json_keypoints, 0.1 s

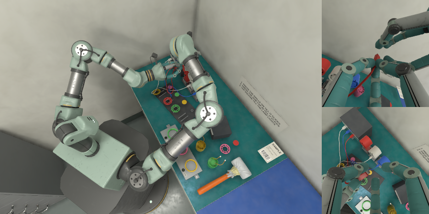R 631 -138 403, 51 5 -86, -19 -97 -17, 30, tips 0 -23 146, 19 11 146, -20 12 146. L 598 -97 375, 78 -62 -4, -21 -32 92, 2, tips 0 8 146, 8 -4 147, -8 -5 147. Base. Camera 37 -384 1116, 36 30 -88, 50 -86 -8
{"right": {"points": [569.9, -144.7, 506.1, 635.3, -114.3, 407.0, 625.7, -162.4, 398.4], "thumb": [0.0, -23.4, 146.3], "index": [19.4, 11.2, 146.4], "middle": [-19.7, 11.6, 146.4]}, "left": {"points": [504.4, -22.4, 379.1, 595.7, -100.8, 384.9, 600.3, -93.9, 365.0], "thumb": [0.0, 7.9, 146.4], "index": [7.9, -4.3, 146.7], "middle": [-8.2, -4.7, 147.3]}, "base": [0.0, 0.0, 0.000]}

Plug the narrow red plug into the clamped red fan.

{"right": {"points": [566.4, -145.9, 514.7, 631.8, -115.5, 415.6, 622.1, -164.0, 407.0], "thumb": [0.0, -23.8, 146.5], "index": [18.9, 10.8, 146.3], "middle": [-20.2, 12.1, 146.8]}, "left": {"points": [498.8, 41.6, 391.1, 592.5, -33.9, 394.8, 595.8, -28.2, 375.9], "thumb": [0.0, 1.4, 143.0], "index": [-0.7, 0.5, 141.6], "middle": [1.9, 0.9, 141.6]}, "base": [0.1, -0.1, 0.000]}
